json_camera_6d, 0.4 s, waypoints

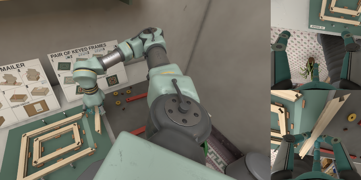R -179 107 621, 0 72 70, 97 -17 17, 12, tips 0 -23 145, 5 8 142, -5 8 141. L -418 234 246, 0 72 70, 42 -63 65, 142, tips 0 82 147, 71 -41 147, -71 -41 147. Base. Head -65 44. Camera 619, 0 -71 -70
{"right": {"position": [-0.179, 0.107, 0.621], "rotation": [-0.243, -0.677, 0.695, 0.970, -0.173, 0.171], "gripper": 0.012, "thumb": [0.000, -0.023, 0.145], "index": [0.005, 0.008, 0.142], "middle": [-0.005, 0.008, 0.141]}, "left": {"position": [-0.418, 0.234, 0.246], "rotation": [-0.909, -0.291, 0.297, 0.416, -0.634, 0.652], "gripper": 0.142, "thumb": [0.000, 0.082, 0.147], "index": [0.071, -0.041, 0.147], "middle": [-0.071, -0.041, 0.147]}, "base": [0.000, 0.000, 0.000], "head": [-1.141, 0.772]}

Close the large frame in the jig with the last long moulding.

{"right": {"position": [-0.234, 0.163, 0.603], "rotation": [-0.461, -0.622, 0.633, 0.887, -0.321, 0.331], "gripper": 0.015, "thumb": [0.000, 0.006, 0.129], "index": [-0.017, -0.010, 0.119], "middle": [0.017, -0.010, 0.120]}, "left": {"position": [-0.418, 0.234, 0.246], "rotation": [-0.910, -0.292, 0.296, 0.416, -0.635, 0.651], "gripper": 0.142, "thumb": [0.000, 0.082, 0.147], "index": [0.071, -0.041, 0.147], "middle": [-0.071, -0.041, 0.147]}, "base": [0.000, 0.000, 0.000], "head": [-1.141, 0.772]}
